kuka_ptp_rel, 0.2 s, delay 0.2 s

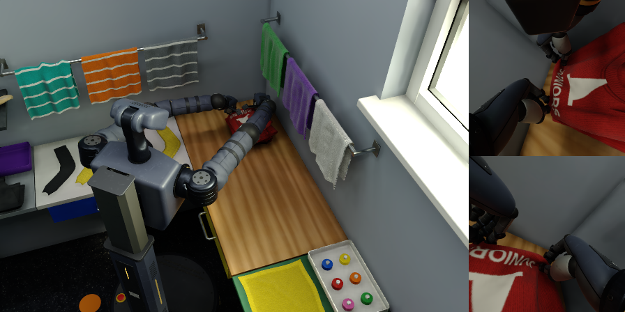R joints 89 9 -147 25 26 26 111, 824 -139 871, 28 25 -93, 82 44 36, 1, tips 18 39 124, 20 56 126, 6 54 126, -13 47 122, -28 49 109. L joints 79 -2 -85 49 38 -62 53, 735 -39 871, 16 14 -98, -98 13 -14, 0, tips 13 -49 121, 23 -56 127, 2 -47 124, -13 -47 122, -28 -49 110. Torso joints 630. Base. Camera -849 -749 2397, 63 27 -73, 39 -92 -1

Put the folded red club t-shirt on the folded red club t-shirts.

R: PTP_REL {A1 0.19, A2 0.59, A3 0.39, A4 0.78, A5 0.05, A6 -0.19, A7 -0.65}
R: GRIP(0.0)
L: PTP_REL {A1 -0.06, A2 -0.36, A3 0.10, A4 -1.08, A5 0.11, A6 0.56, A7 -0.52}
